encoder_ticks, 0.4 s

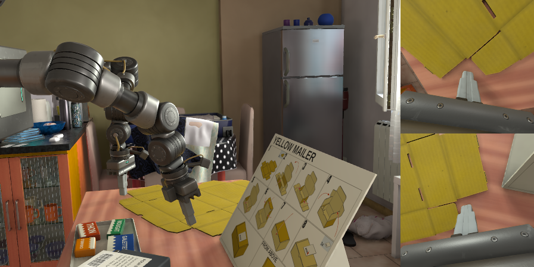R joints 92 29 -123 78 -45 0 114, 649 -262 38, 26 11 -96, 48 -88 3, 0. L joints 92 8 -122 106 -62 -7 161, 436 96 22, 0 4 -100, -43 -90 -4, 0. Torso joints 788. Base. Camera 600 -1280 420, 8 99 -15, 100 -9 -4
3095,2372,647,2939,1539,2048,3341,0,3091,2134,665,3257,1347,1972,3883,0,788,0,0,2048

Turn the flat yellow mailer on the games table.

3041,2371,662,2899,1574,2029,3290,0,3044,2143,694,3225,1317,1946,3852,0,790,0,0,2048
